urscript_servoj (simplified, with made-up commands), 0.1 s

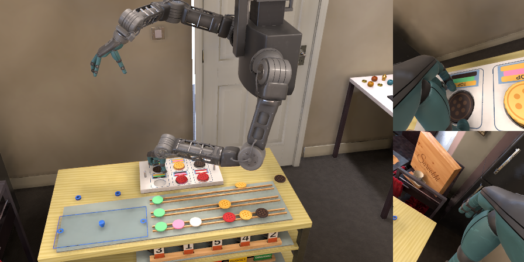R joints 107 18 -92 80 -108 79 -116, 637 -9 488, 0 0 -100, 100 0 0, 96, tips 15 -12 123, 21 106 124, 4 106 125, -13 107 122. L joints 9 14 -28 90 38 -62 -39, 473 60 24, 0 0 -100, -49 87 0, 33, tips 15 -13 110, 16 -79 112, 6 -44 67, -10 -42 59. Torso joints 565. Base. Camera 513 1425 1095, -13 -83 -54, -99 16 -1
right: servoj([1.8677, 0.3155, -1.6114, 1.3982, -1.8772, 1.3720, -2.0200])
right: rq_move(0)
right: set_thumb([0.015, -0.012, 0.123])
right: set_index([0.021, 0.106, 0.124])
right: set_middle([0.004, 0.106, 0.125])
right: set_ring([-0.013, 0.107, 0.122])
left: servoj([0.1605, 0.2365, -0.4877, 1.5684, 0.6717, -1.0776, -0.6832])
left: rq_move(167)
left: set_thumb([0.015, -0.013, 0.110])
left: set_index([0.016, -0.079, 0.112])
left: set_middle([0.006, -0.044, 0.067])
left: set_ring([-0.010, -0.042, 0.059])
set_torso([0.565])
set_base([0.000, 0.000, 0.0000])

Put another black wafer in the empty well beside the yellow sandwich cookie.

left: servoj([0.1631, 0.2418, -0.4858, 1.5988, 0.6659, -1.1049, -0.6625])
left: rq_move(161)
left: set_thumb([0.015, -0.013, 0.111])
left: set_index([0.015, -0.082, 0.113])
left: set_middle([0.006, -0.043, 0.070])
left: set_ring([-0.010, -0.041, 0.062])
set_base([0.000, 0.000, -0.0001])
